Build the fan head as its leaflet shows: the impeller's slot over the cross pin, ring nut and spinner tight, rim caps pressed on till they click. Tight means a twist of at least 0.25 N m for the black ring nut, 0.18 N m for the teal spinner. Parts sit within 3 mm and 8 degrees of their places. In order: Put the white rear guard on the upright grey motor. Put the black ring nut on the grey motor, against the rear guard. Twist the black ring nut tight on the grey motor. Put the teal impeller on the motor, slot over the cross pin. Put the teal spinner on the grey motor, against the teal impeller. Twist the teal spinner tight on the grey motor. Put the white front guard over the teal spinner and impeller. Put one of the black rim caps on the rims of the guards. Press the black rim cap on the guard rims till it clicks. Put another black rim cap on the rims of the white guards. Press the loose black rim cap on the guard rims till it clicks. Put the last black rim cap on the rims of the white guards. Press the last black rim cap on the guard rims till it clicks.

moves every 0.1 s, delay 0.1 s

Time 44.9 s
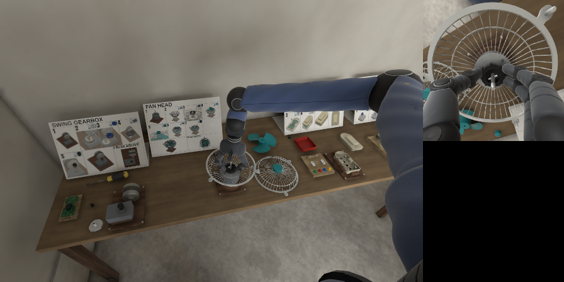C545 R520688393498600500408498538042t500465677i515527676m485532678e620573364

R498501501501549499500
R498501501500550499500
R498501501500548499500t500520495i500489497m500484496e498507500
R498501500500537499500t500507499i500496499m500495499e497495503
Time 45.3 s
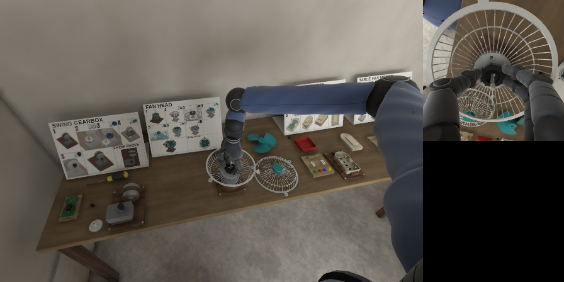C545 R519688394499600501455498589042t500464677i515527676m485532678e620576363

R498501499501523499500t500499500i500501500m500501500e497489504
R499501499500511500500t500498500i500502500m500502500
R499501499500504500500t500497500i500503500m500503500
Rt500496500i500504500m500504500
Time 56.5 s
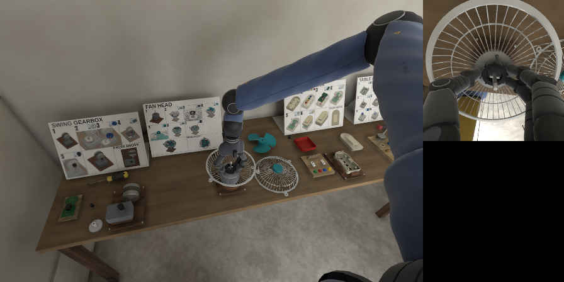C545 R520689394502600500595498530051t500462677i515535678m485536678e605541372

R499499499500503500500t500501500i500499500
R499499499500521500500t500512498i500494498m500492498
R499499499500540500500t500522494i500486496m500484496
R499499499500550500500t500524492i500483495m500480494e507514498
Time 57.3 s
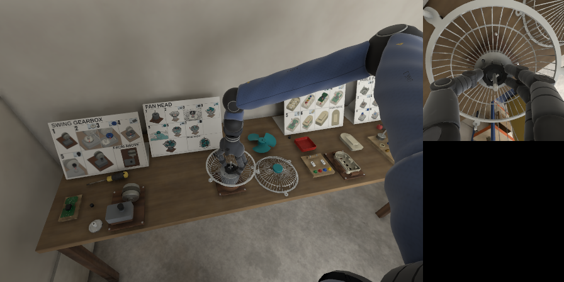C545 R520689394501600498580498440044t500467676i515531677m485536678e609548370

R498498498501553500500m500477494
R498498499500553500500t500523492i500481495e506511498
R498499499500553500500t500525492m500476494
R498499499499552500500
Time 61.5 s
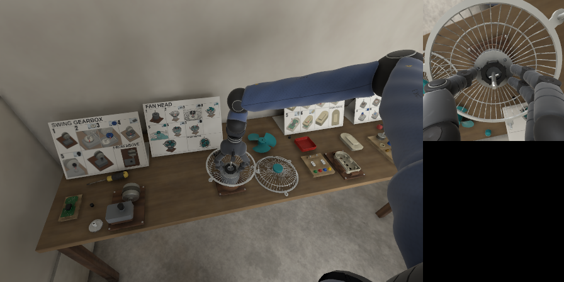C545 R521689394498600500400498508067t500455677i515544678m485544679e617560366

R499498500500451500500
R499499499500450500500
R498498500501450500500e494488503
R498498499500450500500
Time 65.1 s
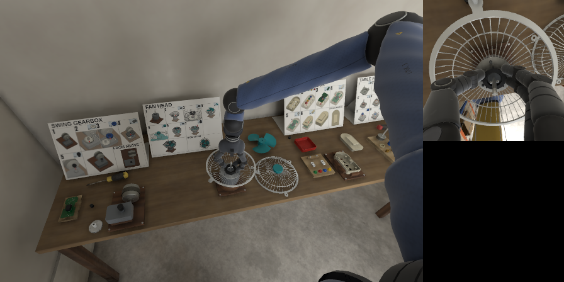C545 R520689396501600503599499487035t500473673i515521675m485539680e606542370

Rt500514496i500488497m500473493
Rm500478494
hold
R500500500500500500500
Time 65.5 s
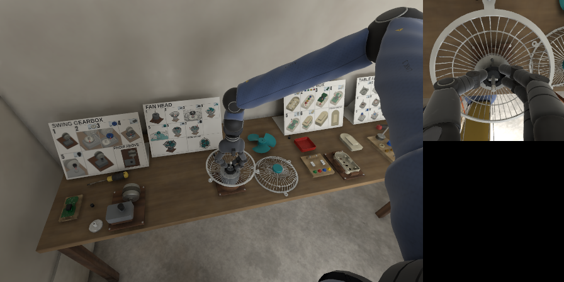C545 R520688397502600503599498510026t500476674i515520676m485529677e605539372

hold
hold
hold
R499499499
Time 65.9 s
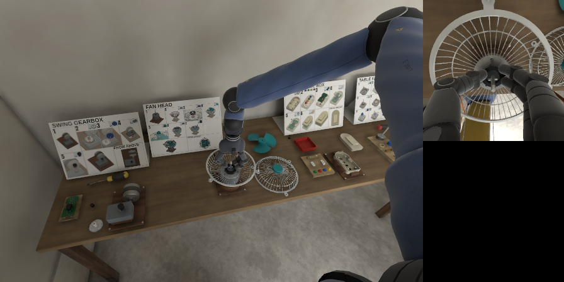C545 R520687397502600503599498510026t500475674i515519676m485528677e605539372

hold
hold
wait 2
R499498499500500500500
hold
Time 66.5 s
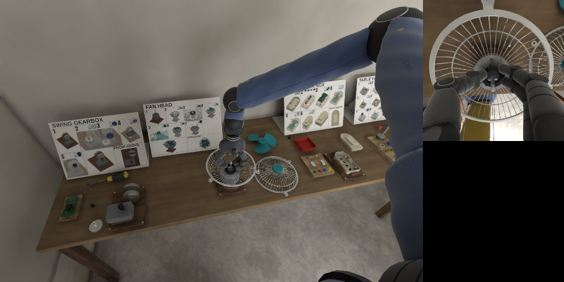C545 R520687396502600503599498510026t500475674i515519676m485528677e605539372

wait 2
Rt500515494i500492497m500483495
Rt500504498i500503500m500494498
Rt500488501i500517502m500509500
Rt500480502i500522502m500516500
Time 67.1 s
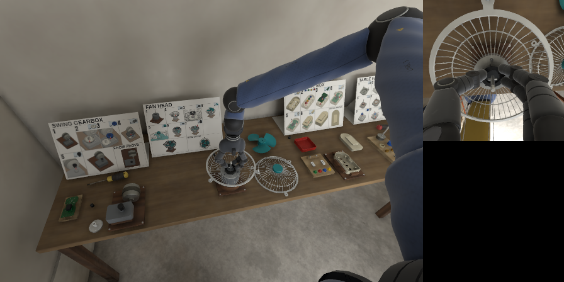C545 R520687396502600502599498510026t500475674i515519676m485527677e605539371

Rt500479503i500522502m500518501
Rm500511501
R500499498t500496500
Ri500502500
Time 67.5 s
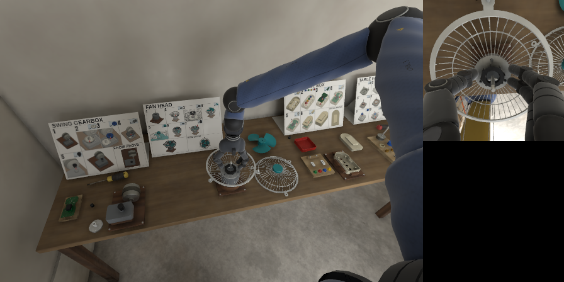C545 R520687396502600502599498510065t500455677i515541678m485543678e605539371

hold
hold
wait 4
R497502496500483500500e506514499
R496505493499466501500e515529496
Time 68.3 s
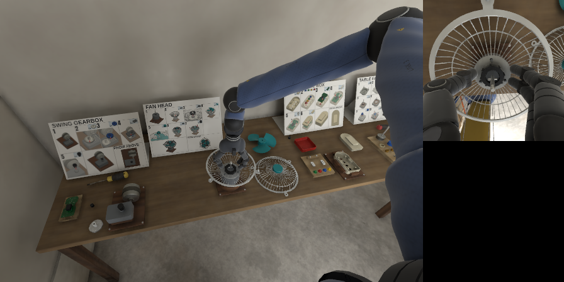C545 R520687396501600502599498512066t500455676i515543678m485544678e605539371

R498504493500458501500e512524496
R499501495500458501500
R498498495500458500500
R498499495500460500500t500504500i500496500m500496500
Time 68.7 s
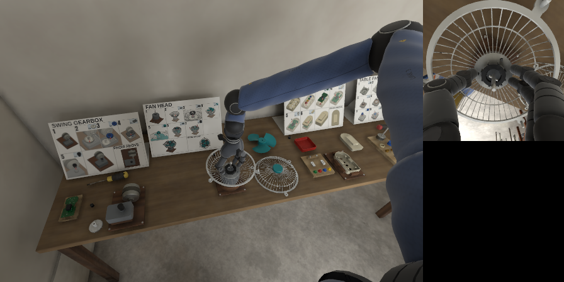C545 R519689394499600502575499566066t500455676i515543678m485544678e609546370

R499499496501468500500t500505500i500495500m500495500
R500499496500479501500m500495500
R500500497500489500500t500505500i500495500m500495500
Rt500505500i500495500m500495500
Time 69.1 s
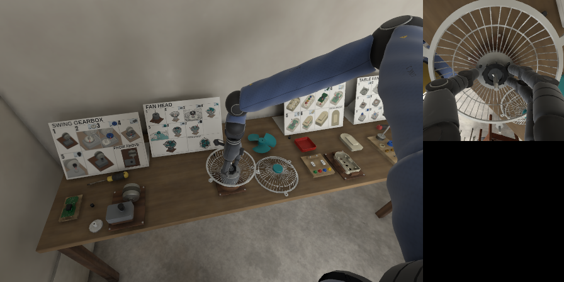C545 R520689393498600502543499590058t500459676i515539678m485540678e609543370

R499499499500500500500t500505500i500495500m500495500
Rt500505500i500501500m500495500
R499498498500504500500t500501500i500501500m500500499
R498498498500520500500t500509498i500492498m500492498e501503500
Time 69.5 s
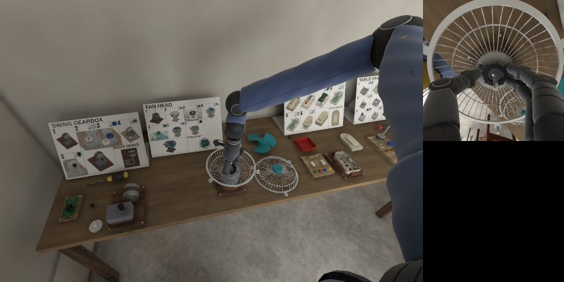C545 R520690393498600502542499591051t500464677i515537678m485537679e609543370

R498499498500538500500t500518495i500484497m500484496
R498499499500548500500t500526491i500478494m500477494
R498498499500550499500t500524492m500476494
R499498499500551499500t500524492i500478495m500475494e501512500
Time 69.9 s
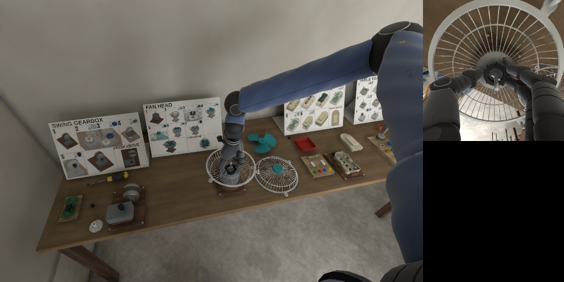C545 R519690393499600502583499556047t500467676i515535678m485537678e610546370

R499498498500551500500i500478494
R499498497500550500500m500477494
R499498498500500500500t500522492i500481494m500473492e500503500
hold
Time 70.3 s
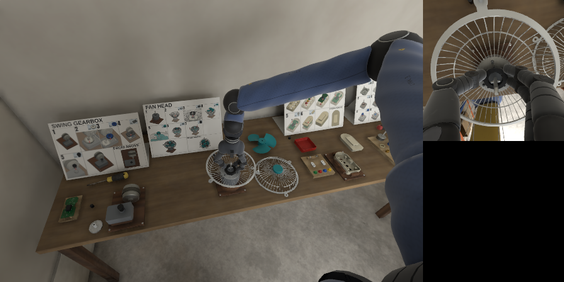C545 R519689395500600504600500496037t500475673i515527676m485541680e611551368

Rt500516495i500488497m500475493
Rt500513496i500488497m500477494
hold
R500499500500500500500t500514495i500487497m500477494
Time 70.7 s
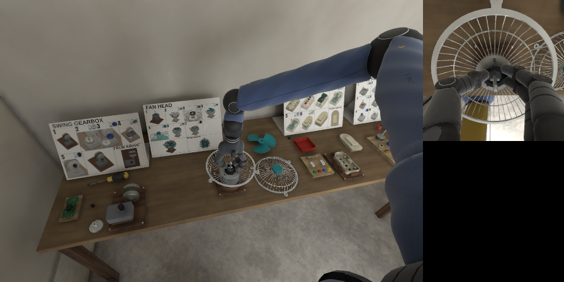C545 R519689396500600504599499515027t500480673i515524676m485533678e610549370

hold
hold
hold
hold
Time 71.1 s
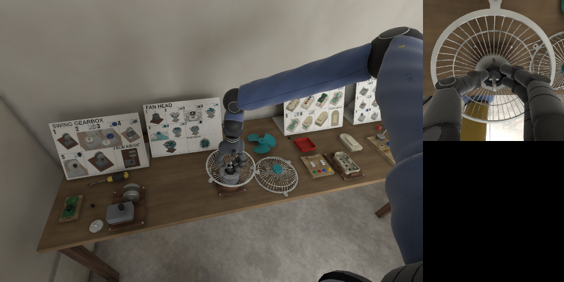C545 R519688396501600504599499515026t500478674i515522676m485530677e610549370

R499499499500500500500
hold
hold
hold
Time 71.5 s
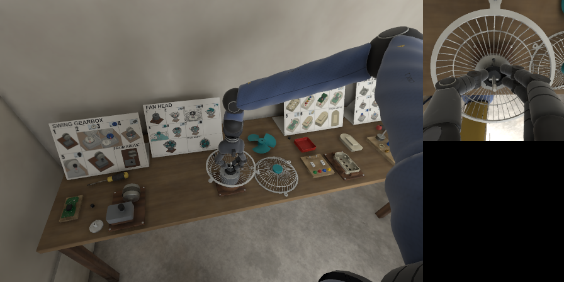C545 R520688396501600504599498515026t500478674i515522676m485530677e610549370

R499498499500500500500
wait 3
Rt500516493
Rt500508497i500496498m500489497
Rt500491501i500510501m500503500
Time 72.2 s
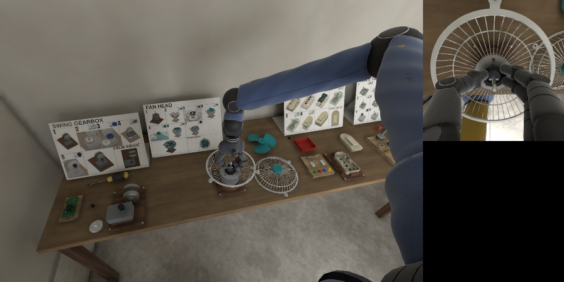C545 R520688396501600503599498515026t500478674i515522676m485529677e610549370

Rt500479502i500520502m500513501
Rt500476502i500522502m500515501
R500499498t500481502i500514501
Rt500493501i500506500
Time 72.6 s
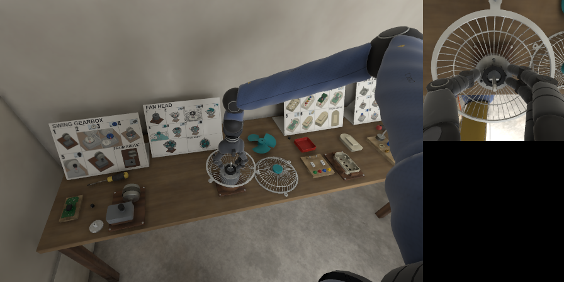C545 R520688396501600504599498515060t500458676i515540678m485541678e610549370

Rt500499500m500502500
hold
R499499499t500501500
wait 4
R499501495500485501500
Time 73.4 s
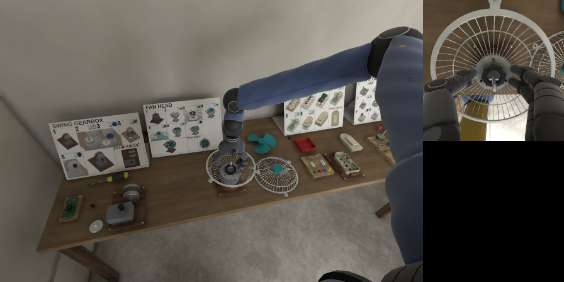C545 R520688396501600504599498515066t500455677i515543678m485544678e610549370

R498504492500470501500
R499503492500463501500
R500501495500462500500e499494500
R500499496500461500500e499492500
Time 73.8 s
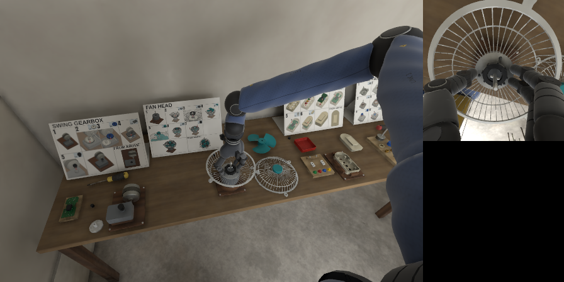C545 R519690394499600503584499554066t500455677i515543678m485544678e611548370

R500499496500463500500t500504500i500496500m500496500e502493499
R500498496500471501500t500505500i500495500m500495500e501495499
R501499496500480500500t500505500
R500498497500489500500t500505500i500495500m500495500
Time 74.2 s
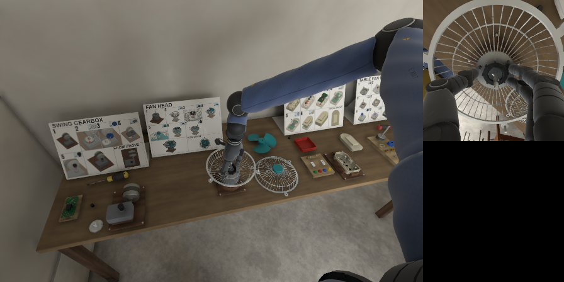C545 R520690393497600503551499586060t500458677i515540678m485540678e610544370

Rt500505500i500495500m500495500
Rt500505500i500495500m500495500
Rt500505500i500501500m500499500
Rt500505500i500501500m500501500
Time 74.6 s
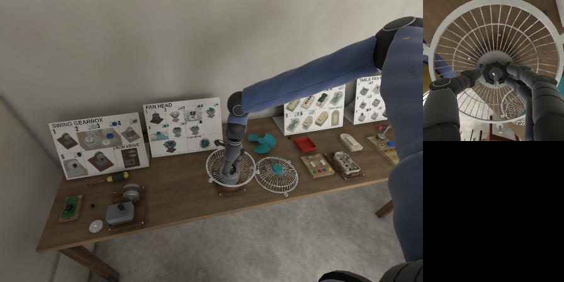C545 R520690392497600502545499589051t500464677i515537678m485537678e610544369

R499499498500503500500t500501500i500499500m500499500
R499499499500519500500t500510497i500490498m500490498
R499499499500536500500t500519494i500482496m500482496
R498499499501545500500t500526491i500477494m500477494e504512499
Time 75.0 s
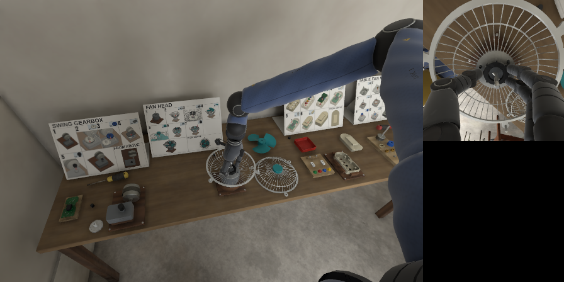C545 R520690392497600503560499580048t500466677i515537678m485537678e611545370

R498498499501547500500
R498498498500547500500t500526491i500478494m500478494
R499498498500547499500
R499499497500547499500m500478494e497510502
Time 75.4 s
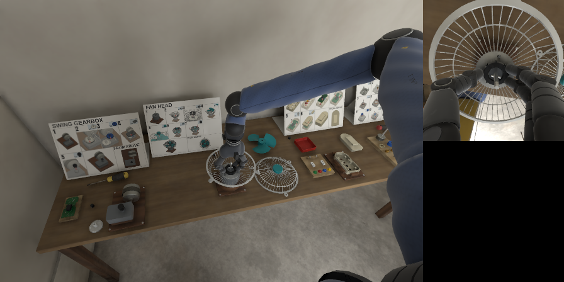C545 R519689393499600505597500526042t500470675i515532677m485537679e612549369

R499499495500489500500i500485496m500475493
Rt500511498i500490499m500475493
hold
Rt500514495i500490497m500478494
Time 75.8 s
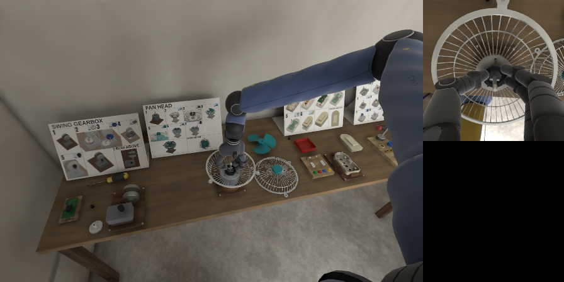C545 R519689394498600507597500522028t500479673i515523676m485535679e612550368

hold
hold
R500502492t500503498i500498498m500487496
R500499491497500499500t500488502i500510501m500499499
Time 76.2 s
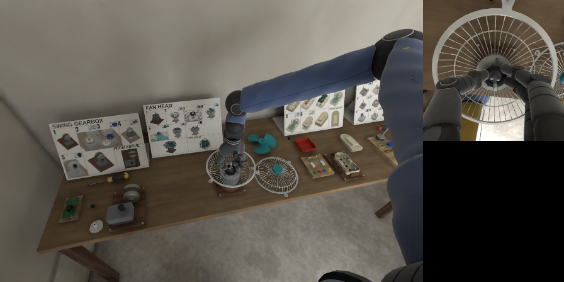C545 R519689395498600506596500527027t500479674i515524677m485534678e613550368

R501491490495500499500t500479503i500516502m500506500
R501482491494500498500t500478503i500516502m500509501
R500474496495500498500t500486502i500511501m500509501
R499472498496500499500t500496500i500504500m500504500
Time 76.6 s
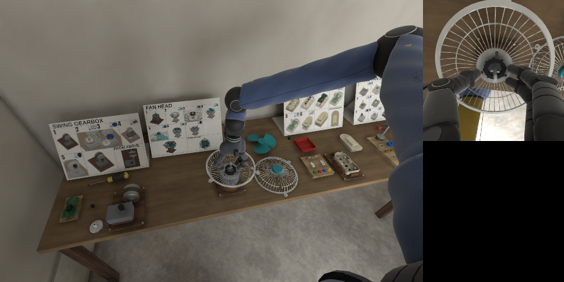C545 R520685392500600501596500527057t500459677i515539678m485539678e612548369

R499474499m500501500
R499478500
R499486500i500499500
hold
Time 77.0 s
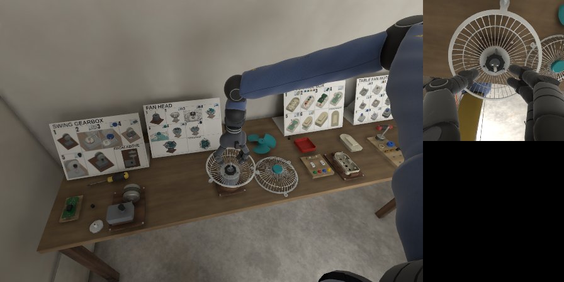C545 R520675392500600498596500527061t500458677i515541678m485541678e613543368

hold
hold
Rt500496501i500504501m500504501
Rt500486504i500518504m500517504
Rt500467504i500533503m500532503
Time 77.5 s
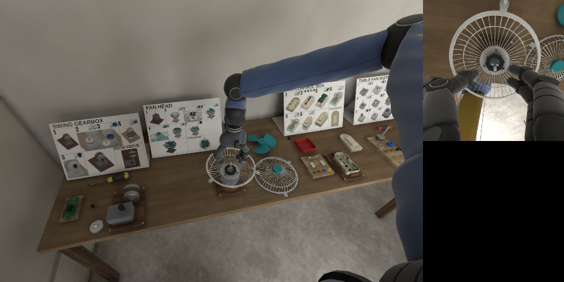C545 R520675392500600498596500527061t500458677i515541678m485542678e613542368

Rt500457500i500537500m500536500
Rt500465496i500533496m500533496
Rt500481496i500521496m500521496
Rt500492497
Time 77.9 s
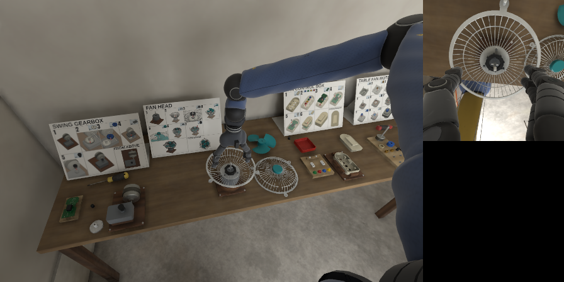C545 R520675392500600498596500527141t500416679i515580681m485579680e613542368

Rt500496499
Rt500500499i500499500m500499500
R499499498500494500500t500510500i500490500m500490500
R499499498500487500500t500512500i500488500m500488500
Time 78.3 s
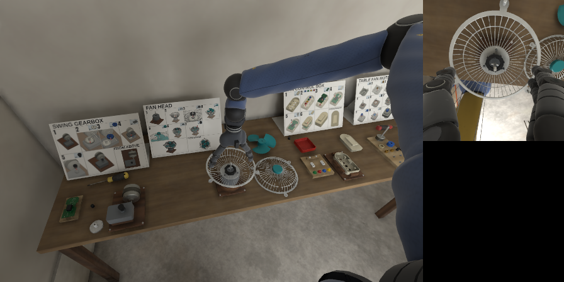C545 R520675392500600498596500527152t500408677i515590678m485589678e613542368

R499498499500482500500t500512500i500490500m500489500
R499498499500481500500t500509499i500490499m500489499e499495500
R499498499500481501500t500507500i500490500m500489500
R499499498500481501500t500505500i500490500m500489500
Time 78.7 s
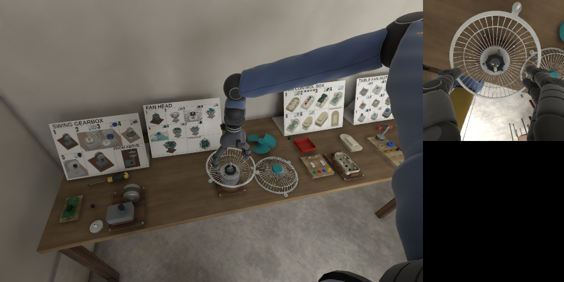C545 R520675392501600498589500545133t500421677i515578679m485577678e612541368

R499498498500486500500t500506500i500489500m500488500
Rt500507500i500489500m500488500
Rt500508500i500489500m500488500
Rt500508500i500489500m500488500
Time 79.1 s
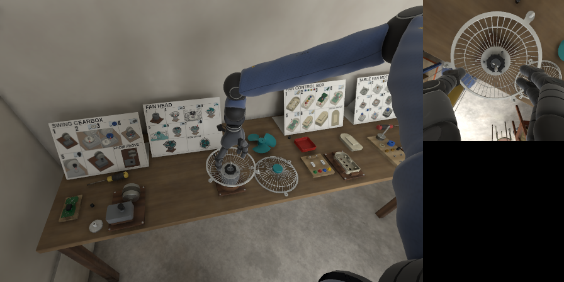C545 R520673392501600498576501564109t500431677i515563678m485560678e612538368

Rt500508500i500489500m500488498
Rt500508500i500489498m500488493
Rt500509499i500488492m500488487
Rt500509500i500488487m500494493
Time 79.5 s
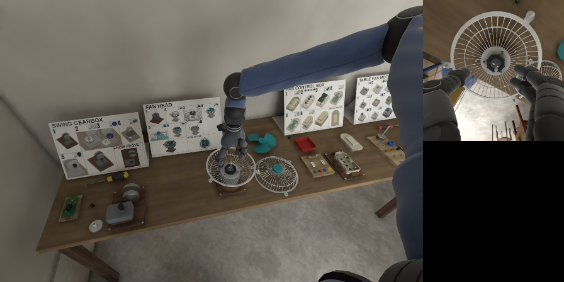C545 R520674392501600498577501564085t500440677i515550678m485546676e612538368

Rt500509500i500494493m500496493
Rt500512492i500496492m500498496
Rt500512488
Rt500509491i500499498
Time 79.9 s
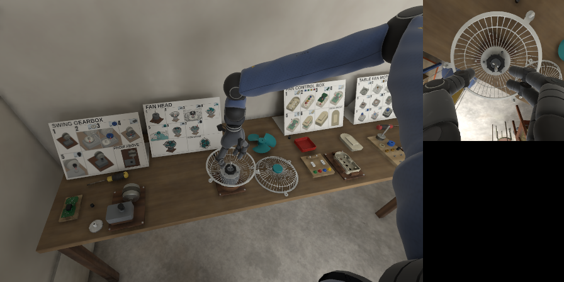C545 R520674392501600498577501564066t500449677i515539668m485538666e612538368

Rt500505502i500496498m500497499
Rt500498503i500500499m500501500
Rt500501495i500500499m500501500
Rt500504496i500498500m500498500
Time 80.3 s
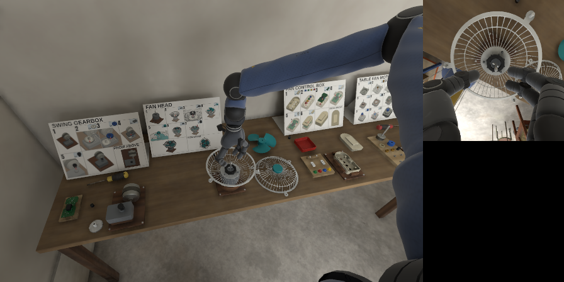C545 R520674392501600498577501564052t500460670i515535663m485535664e612538368

Rt500499497i500501500m500501500
Rt500500497
Rt500499497
hold
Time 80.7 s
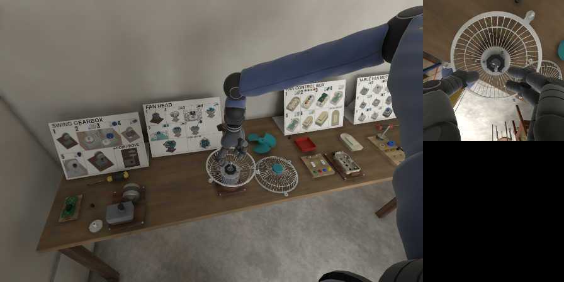C545 R520674392501600498577501564053t500462663i515536663m485537664e612538368

R500499499
R500506500
R500515500501500500500
R500522500
R500524501501500501500e498515502
